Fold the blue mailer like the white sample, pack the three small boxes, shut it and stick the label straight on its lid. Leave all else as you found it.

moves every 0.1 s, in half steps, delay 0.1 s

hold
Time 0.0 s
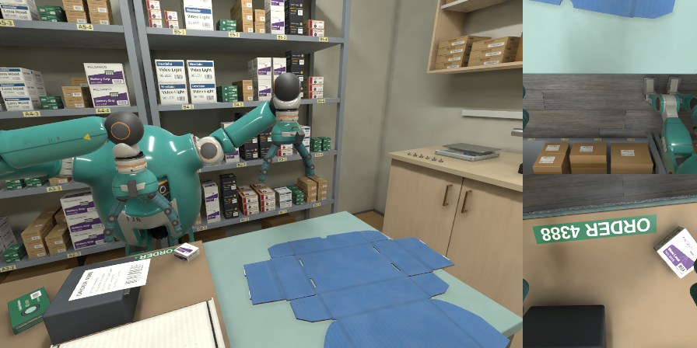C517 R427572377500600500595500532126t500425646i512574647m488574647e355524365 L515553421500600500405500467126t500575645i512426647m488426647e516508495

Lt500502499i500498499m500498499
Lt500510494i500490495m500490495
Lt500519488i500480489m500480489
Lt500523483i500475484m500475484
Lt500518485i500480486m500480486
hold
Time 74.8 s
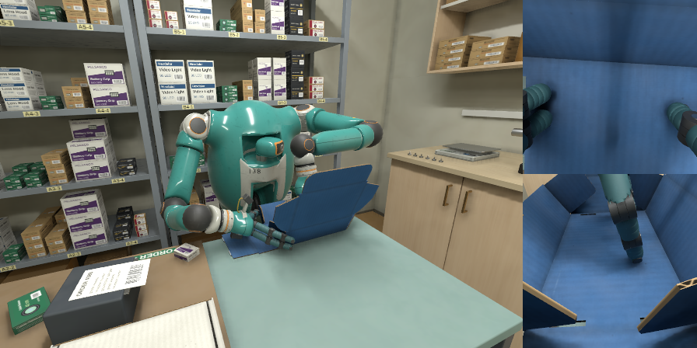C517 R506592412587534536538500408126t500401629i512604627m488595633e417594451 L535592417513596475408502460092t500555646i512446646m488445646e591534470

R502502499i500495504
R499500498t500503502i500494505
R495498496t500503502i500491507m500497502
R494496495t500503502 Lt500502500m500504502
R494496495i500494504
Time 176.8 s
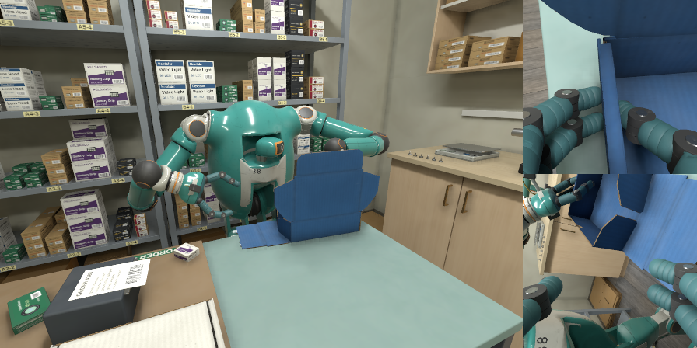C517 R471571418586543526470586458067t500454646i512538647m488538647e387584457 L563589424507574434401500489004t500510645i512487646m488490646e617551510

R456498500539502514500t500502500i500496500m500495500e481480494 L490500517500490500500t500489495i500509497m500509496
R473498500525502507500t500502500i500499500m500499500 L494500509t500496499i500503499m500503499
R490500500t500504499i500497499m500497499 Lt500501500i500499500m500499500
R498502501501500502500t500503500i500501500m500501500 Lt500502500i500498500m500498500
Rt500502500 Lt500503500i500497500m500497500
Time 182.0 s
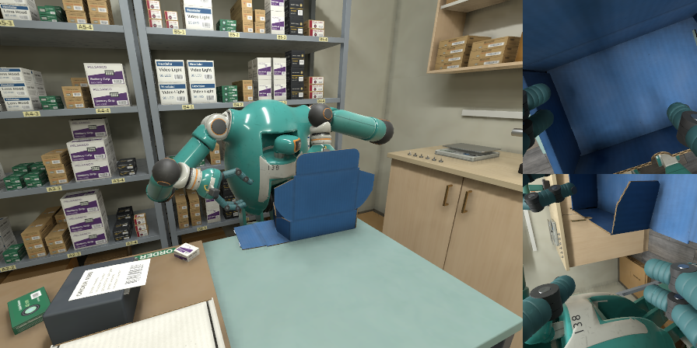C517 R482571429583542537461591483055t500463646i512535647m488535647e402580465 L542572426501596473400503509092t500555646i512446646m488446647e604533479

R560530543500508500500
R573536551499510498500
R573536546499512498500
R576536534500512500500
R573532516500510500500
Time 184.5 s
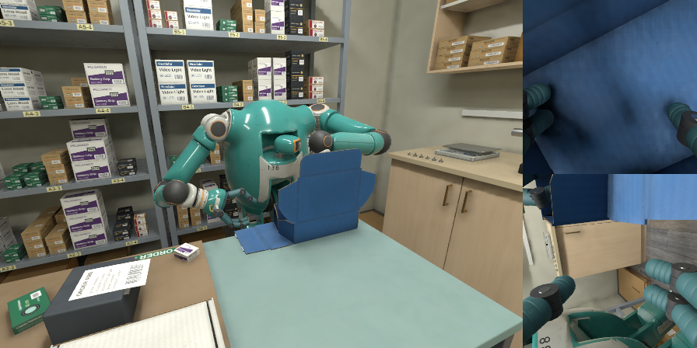C517 R484589433585542531461591486055t500463646i512536647m488535647e401587479 L542592424500596472401504515092t500555646i512446646m488446647e604543481

R489516491 L501522502
L501522502
Lt500501500
L503522500
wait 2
R501498494
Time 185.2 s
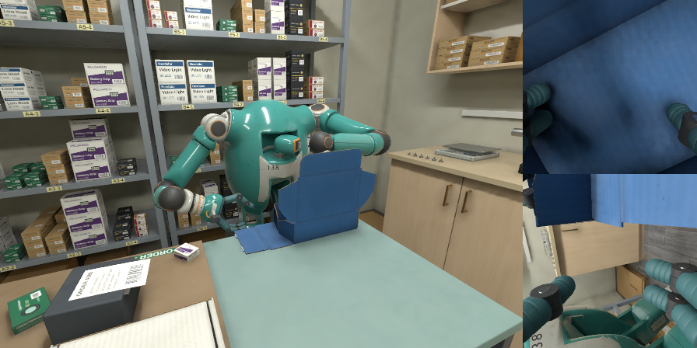C517 R481592432585542532461591485055t500463646i512536647m488535647e401587478 L542592424498596472401503515092t500555645i512446646m488445646e604544481

hold
R499498496 Lt500502501m500501501
hold
Lm500502501
hold
R505500487
R512500469e519502472
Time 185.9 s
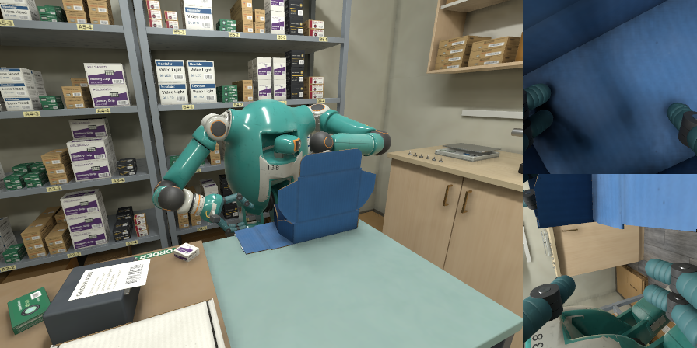C517 R481592432585542532461591485055t500463646i512536647m488535647e401587478 L542592424498596472401503516092t500555645i512446646m488446646e604544481

R516498454e527500459
R518498450
R515492462
R510480483
R509470499 Lm500501501
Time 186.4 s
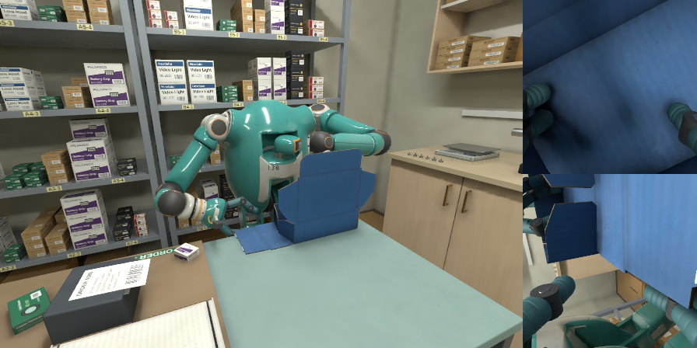C517 R485591422585542532461591485055t500463646i512536647m488535647e407586469 L542592424498596472401503516092t500555646i512446646m488446646e604544481

R516464506
R526462506i500499500
R531464502
R534466496i500496500
R536466489i500494500
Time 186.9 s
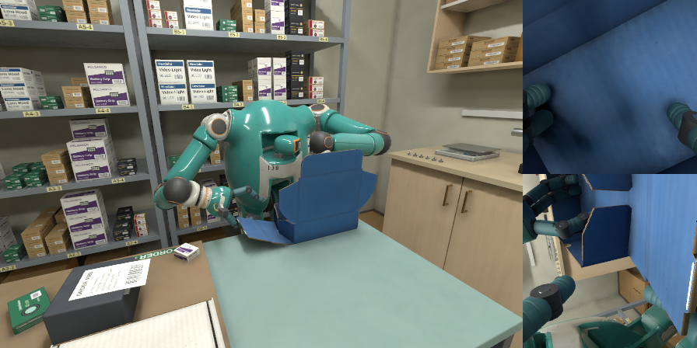C517 R490582423585542532460591485057t500463646i512540647m488535647e407584465 L542592424498596472401503516092t500555646i512446646m488446647e604544481

R538462480i500492500
R538452470499500498500i500492500
R539446469 Lt500502500
R547450473i500493499 Lm500504501
R551460485e540488464
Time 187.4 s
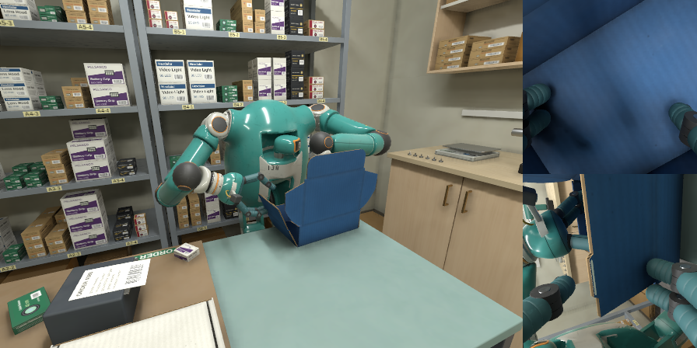C517 R500570418585542532460591485056t500463646i512536647m488537647e413579454 L542592423499596471401503514095t500557646i512446646m488444647e604544481

R551468495m500498499 Lm500505501
R516478488498500501500t500509500i500499500m500500499 Lt500499500
R458490466498500504500t500512500i500502501
R418498448499500506500t500512499 Lt500498500m500505501
R408506440499500506500t500504499i500494500m500493500 Lm500506501
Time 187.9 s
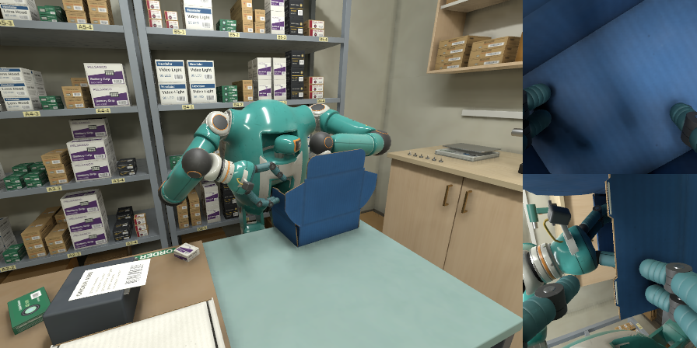C517 R504563413584544532459590484048t500470646i512532646m488537646e418575447 L542592423499596471401503514095t500557645i512446646m488444646e604544481

R410516439496500505500t500503499i500490499m500491500 Lt500498501
R415524436496500505500t500503499i500490499m500491500 Lt500497501m500507501
R425538436497500507500t500505498i500492498m500492499e482464488 Lm500507501
R438556441497500507500t500501500i500498500m500498500e489470488 Lm500508501
R463576452497500507500t500500501i500499500m500496500
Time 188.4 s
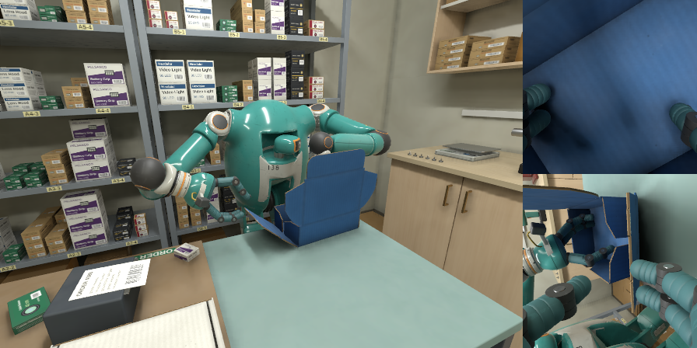C517 R481568397582549531455587483031t500477644i512523646m488528646e411566445 L542592423499596471401503514095t500557645i512446646m488444646e604544481

R496594466497500507500i500500501m500497501 Lt500496501m500509501
R512580482499500506500m500496501
R509540491t500504499i500498500m500498500
Rt500514495i500489497m500490497 Lt500495502m500510501
Rt500499500i500500501m500498500
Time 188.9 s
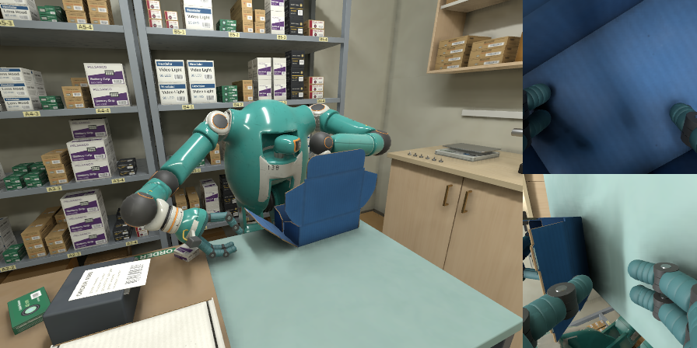C517 R477587389580552531451585481028t500478645i512522646m488523647e415566443 L542592423499596471401503514095t500557645i512446646m488444646e604544481

Ri500502501 Lt500494502m500510501
Rt500492503 Lm500510501
Lt500494501
R500504500m500501500
hold
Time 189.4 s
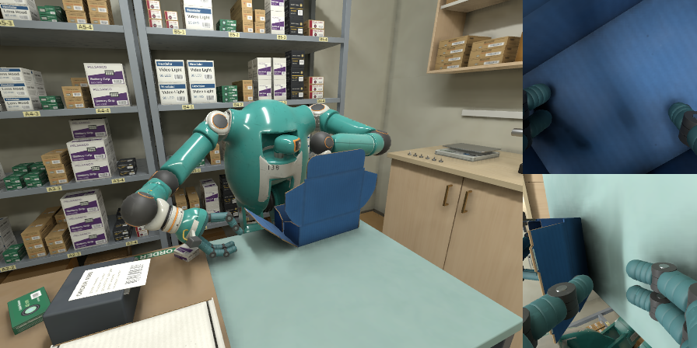C517 R477587389579553530451585481027t500477645i512521647m488521647e415566443 L542592423498596471401502515094t500556646i512446646m488445646e604544481

Lm500511501
Lt500493500
hold
R507500495t500496500i500504500m500504500 Lm500511502
R542498482500492500500t500493500i500507500m500507500
R573494472500486500500t500498500i500502500m500502500 Lm500512502
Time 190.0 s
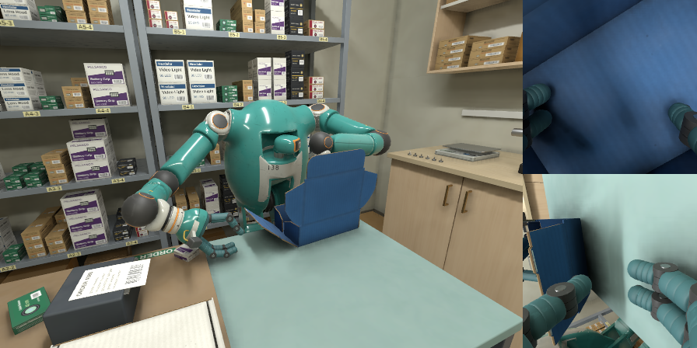C517 R478587389579553531451585481031t500475646i512523647m488523647e415566443 L542592423499596471401503515093t500556645i512446646m488445646e604544481

R566482482498488501500
R541476502498496501500
R543482519491500491500m500499500 Lt500493501m500512501
R560492526483500483500
R569496527476500477500 Lt500493501
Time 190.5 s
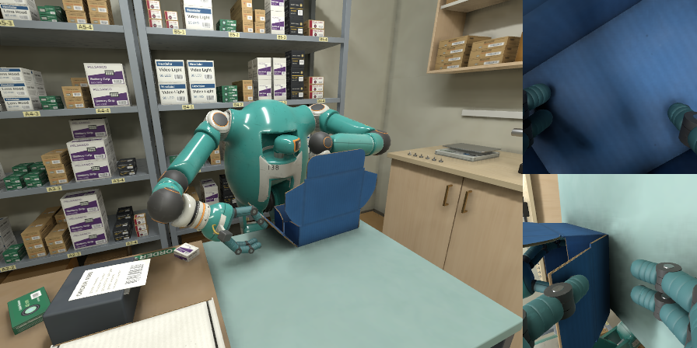C517 R494582389579551534456586473033t500475646i512524647m488524647e425564437 L542592423499596471401503515093t500555645i512446646m488445647e604544481

R566496524474498474500
R558496520473498473500e517548527 Lm500512501
R550494515469500478500
R542494514464504494500t500499500
R532494514459512508500
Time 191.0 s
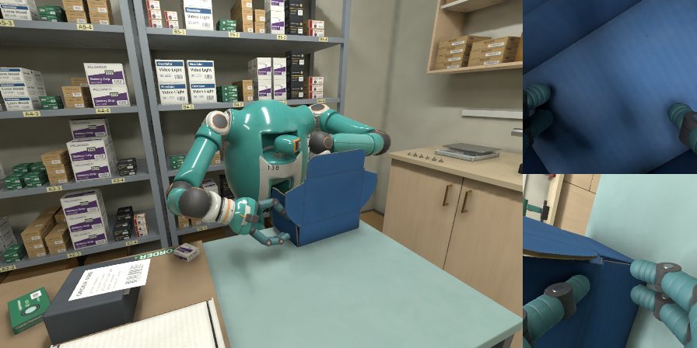C517 R511581394588541522474582450032t500475645i512524647m488524647e427576444 L542592423499596471401503515093t500556645i512446646m488446647e604544481

R527498513456520517500 Lt500492501
R524502513461522521500t500497501
R516504508478514514500
R510506503493506505500t500496501
Rt500496501
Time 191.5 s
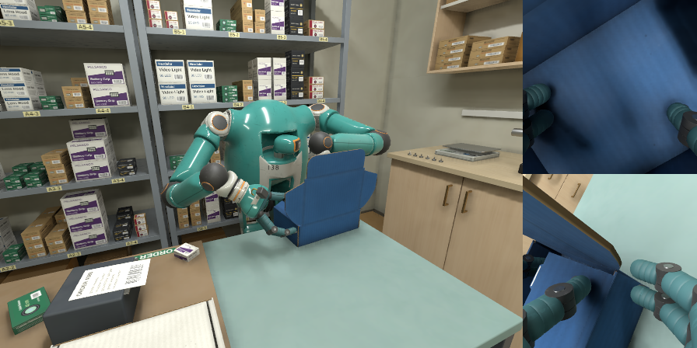C517 R516579396584554495457559432031t500476645i512524647m488524647e421578449 L542592423499596471401503515092t500555645i512446646m488446647e604544481

Lt500493502
R503506500498502504500t500497502
R507512510485512513500e494506509
R513518518473526524500e489508513
R514522520467536533500e499508508
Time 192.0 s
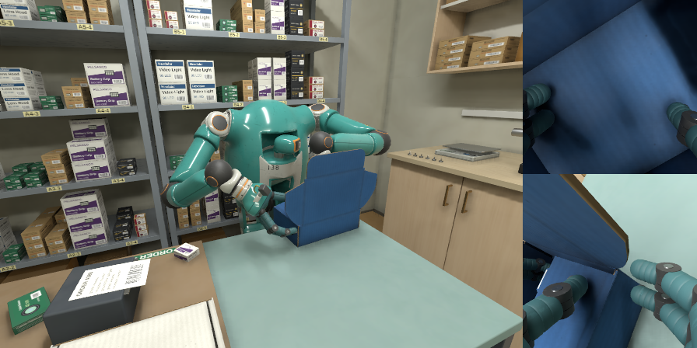C517 R517581398580558485449551430034t500473646i512524647m488524647e420579450 L542592423498596471401503515091t500555646i512446646m488447647e604544481

R510524517465542537500e517510500 Lt500494500m500510501
R508526514464534536500t500501500
R505530511470520534500t500502499
R499530506477510529500t500507498i500497499m500497499 Lm500509501
R494528502479502522500t500509497i500495499m500495499
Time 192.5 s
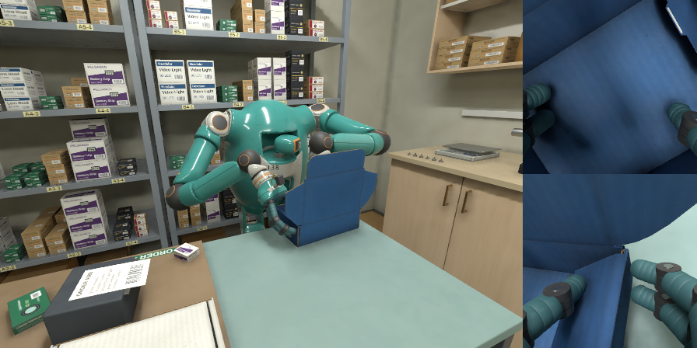C517 R518586401551567446422510438034t500473646i512524647m488524647e424581450 L542592423499596471401503515092t500555646i512446646m488447647e604544481

R487524499487492512500t500509498i500495499m500495499
R485516496493484505500t500507498i500495499m500496499 Lm500508501
R488512494500484500500t500507498i500495499m500496499
R490510493500488497500t500508498i500495499m500495499
Rt500509497i500495499
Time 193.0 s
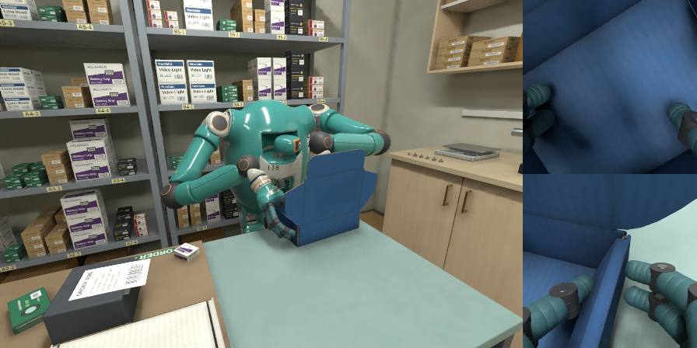C517 R517589402554564445429500430022t500479645i512519646m488518645e420580451 L542592423499596471401503515092t500555646i512446646m488447647e604544481

R493508493501498502500t500510497i500495499m500496499 Lm500507501
Rt500511496i500494498m500497499
R494508495501500502500t500512496m500497499
R492508496499496496500t500513495i500493498m500497499
R492508496497494492500 Lm500506501
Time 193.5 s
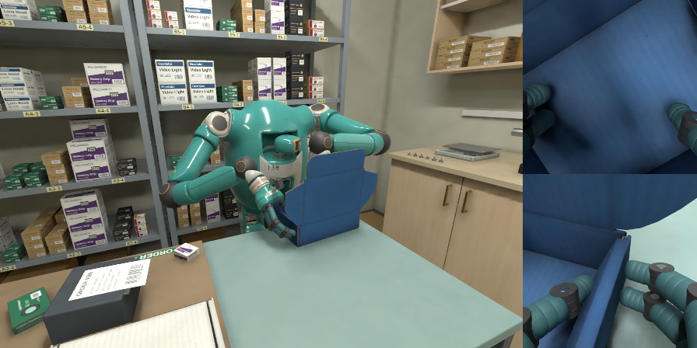C517 R517589402556563446430501428020t500480645i512519645m488514644e418580452 L542592423499596471401503515092t500555646i512446646m488447647e604544481

R492508496499496496500t500514495i500492498m500496499
R494506495500498500500i500491497
Rt500515494i500490497m500496499 Lm500506501
Rt500516493m500495498
R494506495501500502500i500489496
R494506495505500497500t500517493i500488496m500494498 Lm500505501
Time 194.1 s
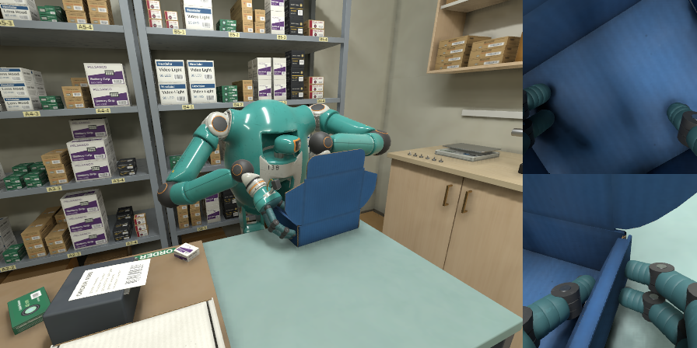C517 R517589402560559447433502426018t500481645i512518646m488513644e415580454 L542592423499596471401503515091t500555645i512446646m488447647e604544481

R494504495507500490500t500518492
R492502496508500487500t500520491i500486495m500491497
R494500495506500488500t500521491i500485495
R494500495504500492500t500522490m500490496 Lm500505501
hold
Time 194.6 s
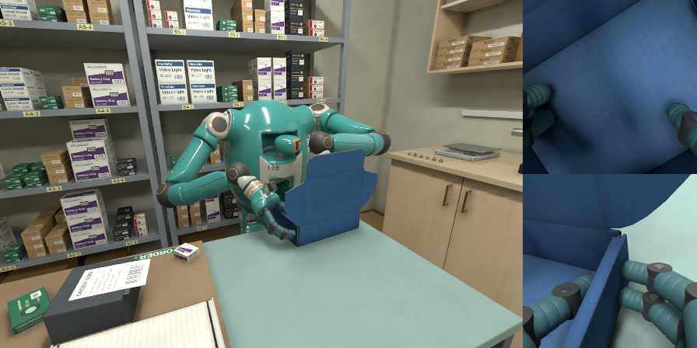C517 R516589401566556450433512427017t500481645i512517645m488513644e413581457 L541592423499596471401503515091t500555645i512446646m488447647e604544481

Rt500524489i500485495m500488496 Lm500504501
hold
Rt500525488i500483494m500486495
Rt500524488i500482493m500485494
Rt500523488i500481492m500484493
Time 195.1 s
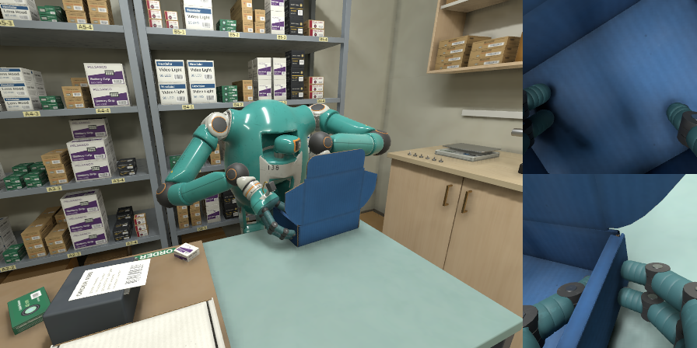C517 R516589401566556450433513427010t500487643i512515645m488512644e413581457 L541592423499596471401503515091t500555645i512446646m488446647e604544481

Ri500480492m500483493 Lt500495500
R498500497500500503500t500521489m500482492
R500506497493502510500t500517491i500483493m500485494
R502512496484502516500t500515493i500486494m500488495 Lt500495501m500504501
R502518496483502507500t500513494i500488495m500491496
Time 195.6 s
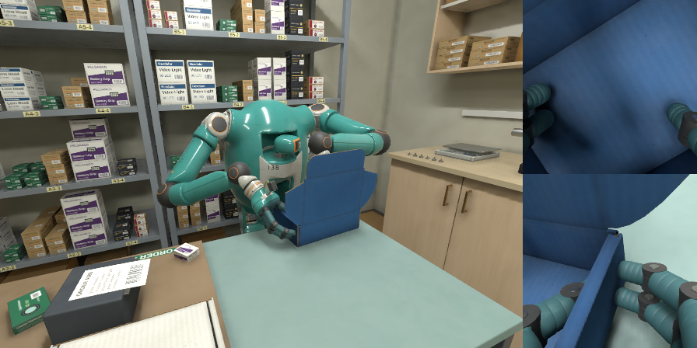C517 R516589401563556446432507427006t500488643i512513645m488510644e414582457 L541592423499596471401503515091t500555645i512446646m488446647e604544481

R500524497487500495500t500512495m500493497
R499530496491500491500t500510496i500489496m500494498 Lt500496501m500503500
R499536496491498491500t500510496i500490497m500495499
R498540497491498494500
R498542497492496496500t500509496m500495499 Lm500503501
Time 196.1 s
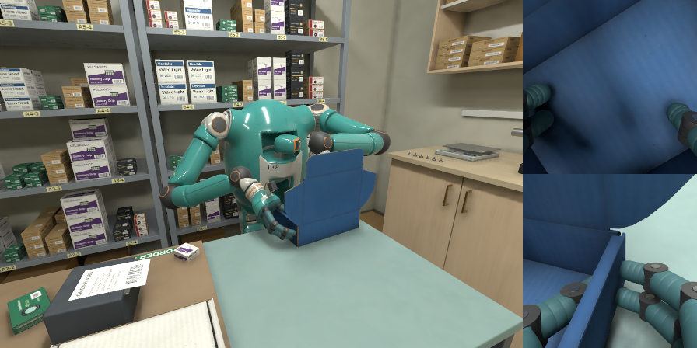C517 R516589401563549440430502428007t500489643i512515646m488510644e414585461 L541592423498596471401503515091t500555645i512446646m488446646e604544481

R497544495 Lt500496501
Rt500506497i500492497m500496499
Rt500502499i500497499m500499500
Rt500499500i500501500m500501500 Lt500497501
R497542495t500498500i500502500m500502500
Rt500497500i500503500m500503500
